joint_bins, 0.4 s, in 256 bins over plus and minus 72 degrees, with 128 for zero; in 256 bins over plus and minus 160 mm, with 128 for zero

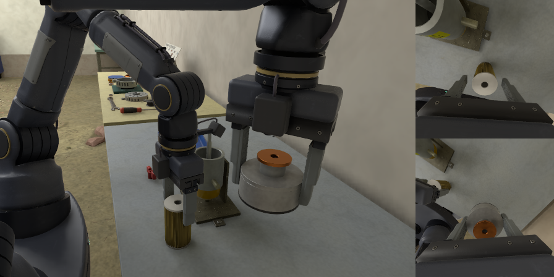R joints -2 9 6 82 -21 92 -32, 423 -271 248, 0 0 -100, 65 -76 0, 73. L joints -42 36 6 96 -19 64 69, 360 -69 87, 0 0 -100, 19 -98 0, 80. Torso joints 446. Base. Camera 242 -524 429, 33 86 -39, 94 -34 4

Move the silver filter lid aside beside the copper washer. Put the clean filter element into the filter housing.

128 128 128 128 128 128 128 144 128 128 128 128 128 128 127 112 128 128 128 128
